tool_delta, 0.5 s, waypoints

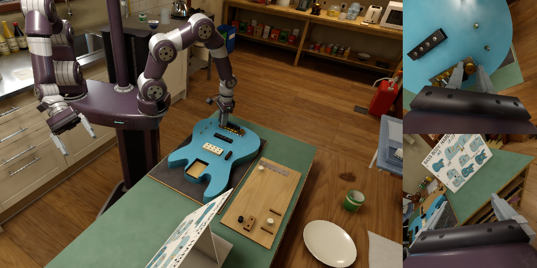R -376 594 678, 61 49 -62, -79 37 -49, 94. L 152 748 1072, -1 100 -1, -29 1 96, 31. Base. Camera 1684, 4 61 79, 100 -6 0

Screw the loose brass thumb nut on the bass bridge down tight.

R500500499500500500500 L500500500500500513485 B500500500
